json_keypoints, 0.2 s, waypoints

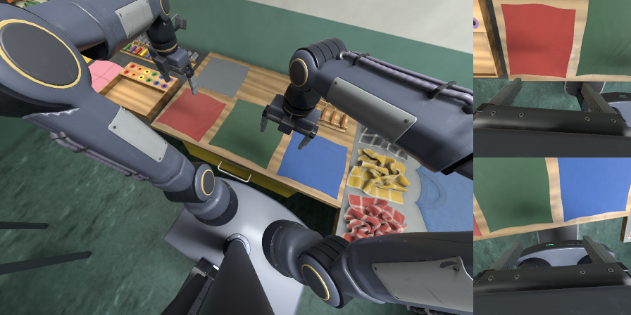R 307 37 1054, 0 0 -100, 0 -100 0, 110. L 326 427 1054, 0 0 -100, 0 -100 0, 110. Base. Head 30 66. Camera 23 29 1464, 35 20 -91, 50 -87 0
{"right": {"points": [306.8, 36.8, 1174.5, 306.5, 101.7, 1054.4, 306.5, -28.3, 1054.5]}, "left": {"points": [325.8, 426.6, 1174.2, 325.5, 361.5, 1054.2, 325.5, 491.5, 1054.2]}, "base": [0.0, 0.0, 0.000], "head": [0.519, 1.154]}

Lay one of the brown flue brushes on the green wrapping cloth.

{"right": {"points": [306.7, 37.2, 1174.7, 306.6, 102.1, 1054.7, 306.6, -27.9, 1054.8]}, "left": {"points": [325.6, 427.0, 1174.4, 325.5, 361.9, 1054.5, 325.5, 491.9, 1054.4]}, "base": [0.0, 72.4, 0.000]}
